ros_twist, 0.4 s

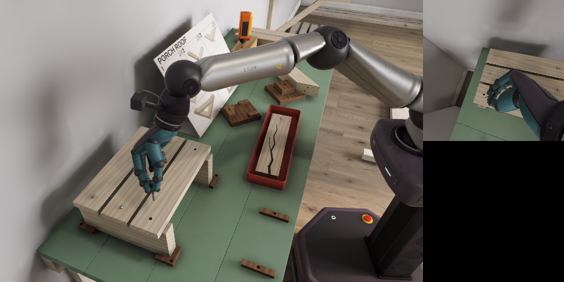R 754 251 194, -17 63 -76, 83 -33 -46, 1, tips 15 37 124, 24 54 126, 7 52 125, -10 41 62, -22 40 56. Base. Camera 608 679 721, 3 -74 -67, -100 -5 0

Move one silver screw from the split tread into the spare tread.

twist: {linear: {x: 0.016, y: 0.012, z: -0.051}, angular: {x: 0.02, y: 0.00, z: -0.01}}
gripper: {position: 0.000}
thumb: {thumb_x: 0.000, thumb_y: 0.000, thumb_z: 0.000}
index: {index_x: 0.000, index_y: 0.000, index_z: 0.000}
middle: {middle_x: 0.000, middle_y: 0.000, middle_z: 0.000}
ring: {ring_x: 0.000, ring_y: 0.000, ring_z: 0.000}
little: {little_x: 0.000, little_y: 0.000, little_z: 0.000}
cmd_vel: {linear: {x: 0.000, y: 0.000}, angular: {z: 0.000}}
